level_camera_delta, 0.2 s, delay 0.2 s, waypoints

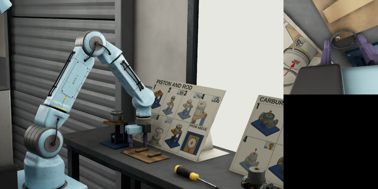R 12 550 1876, 2 100 -4, -92 0 -40, 51. Camera 563, 0 18 98, 100 -1 0

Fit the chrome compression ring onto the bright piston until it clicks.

R493440503501486501490
